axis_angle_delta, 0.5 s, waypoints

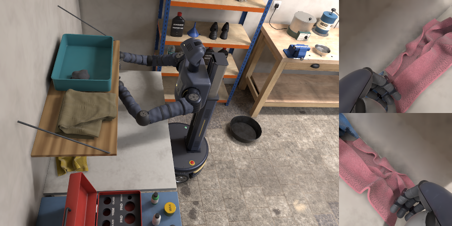R 682 -211 840, 25 6 -97, 94 21 26, 32, tips 15 23 124, 21 71 125, 4 70 125, -12 71 122, -28 73 109. L 682 16 840, 26 -5 -97, -95 19 -26, 32, tips 15 -23 125, 21 -70 125, 4 -71 125, -12 -71 122, -28 -74 109. Base. Camera 493 1382 2204, -16 -66 -73, -99 10 13

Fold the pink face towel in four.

right position: 4.5 0.0 -1.4; rotation: -0.23 0.97 0.00 9.4; gripper: 3.3; thumb: 0.0 0.0 0.0; index: 0.0 0.1 0.0; middle: 0.0 0.0 0.0; ring: 0.0 0.0 0.0; little: 0.0 0.0 0.0
left position: 4.5 0.0 -1.5; rotation: 0.18 0.98 -0.01 9.7; thumb: 0.0 0.0 0.0; index: 0.0 0.1 0.0; middle: 0.0 0.1 0.0; ring: 0.0 0.0 0.0; little: 0.0 0.0 0.0
